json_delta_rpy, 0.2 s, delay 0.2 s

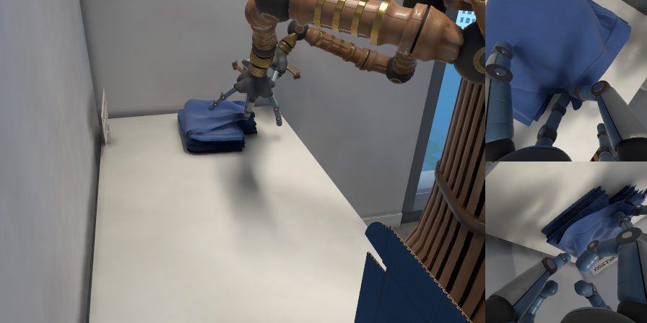R 593 -527 119, 59 32 -74, 65 35 67, 15, tips 0 0 179, 34 0 132, 0 34 132, -34 0 132. L 598 -338 85, 21 -19 -96, 2 -98 19, 0, tips 0 20 177, 128 0 171, 1 1 176, -120 0 175. Base. Camera 482 1159 740, 7 -87 -49, -100 -9 1

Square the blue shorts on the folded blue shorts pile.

{"left": {"position": {"x": 2.8, "y": 0.5, "z": 11.6}, "rotation": {"roll": -5.3, "pitch": 1.2, "yaw": 0.0}, "index": {"index_x": -3.4, "index_y": 0.0, "index_z": 1.7}}}
